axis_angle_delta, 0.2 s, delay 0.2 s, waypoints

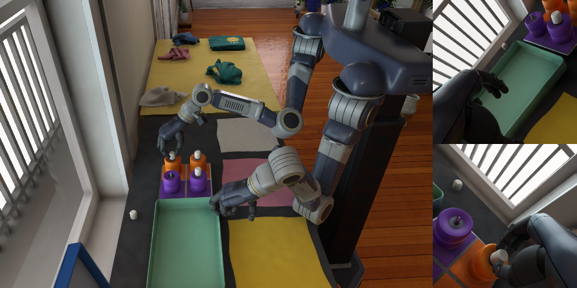R 584 11 108, 3 3 -100, 97 24 3, 15, tips 15 32 125, 24 63 125, 6 60 125, -10 43 56, -22 42 51. L 398 339 153, 0 0 -100, -94 35 0, 75, tips 14 -2 124, 24 -91 126, 6 -92 125, -10 -40 66, -21 -39 60. Base. Camera 484 958 848, -5 -80 -60, -100 6 0

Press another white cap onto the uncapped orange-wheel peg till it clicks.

right position: 0.0 0.1 0.3; rotation: 0.62 -0.77 0.14 0.1; gripper: 0.0; thumb: 0.0 0.2 -0.1; index: 0.0 0.0 -0.1; middle: 0.0 0.0 -0.1; ring: 0.0 0.0 0.1; little: 0.1 0.0 0.0
left position: 0.0 0.0 0.0; gripper: 7.4; thumb: 0.0 0.0 0.0; index: 0.0 0.0 0.0; middle: 0.0 0.0 0.0; ring: 0.0 0.0 0.0; little: 0.0 -0.1 0.0
base: 0.0 0.0 0.0
